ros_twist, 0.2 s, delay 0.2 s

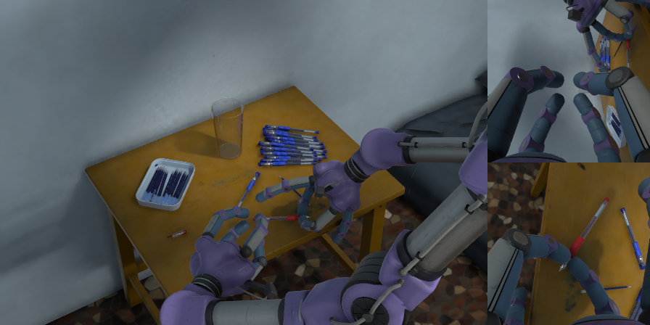R 549 -92 32, 53 35 -77, 55 -84 -1, 3, tips 0 -11 163, 116 0 177, 0 12 163, -115 0 177. L 546 129 217, 11 -99 -7, -69 -3 -73, 26, tips 0 23 179, 23 0 179, 0 -23 178, -23 0 179. Camera -64 1067 1420, 41 -61 -68, -85 -53 -3

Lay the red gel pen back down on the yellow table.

right_twist: {linear: {x: -0.001, y: 0.002, z: -0.042}, angular: {x: 0.00, y: 0.00, z: 0.00}}
right_gripper: {position: 0.000}
right_thumb: {thumb_x: 0.000, thumb_y: 0.000, thumb_z: 0.000}
right_index: {index_x: 0.000, index_y: 0.000, index_z: 0.000}
right_middle: {middle_x: 0.000, middle_y: 0.000, middle_z: 0.000}
right_ring: {ring_x: 0.000, ring_y: 0.000, ring_z: 0.000}
left_twist: {linear: {x: 0.000, y: 0.000, z: 0.000}, angular: {x: 0.00, y: 0.00, z: 0.00}}
left_gripper: {position: 0.026}
left_thumb: {thumb_x: 0.000, thumb_y: 0.000, thumb_z: 0.000}
left_index: {index_x: 0.000, index_y: 0.000, index_z: 0.000}
left_middle: {middle_x: 0.000, middle_y: 0.000, middle_z: 0.000}
left_ring: {ring_x: 0.000, ring_y: 0.000, ring_z: 0.000}
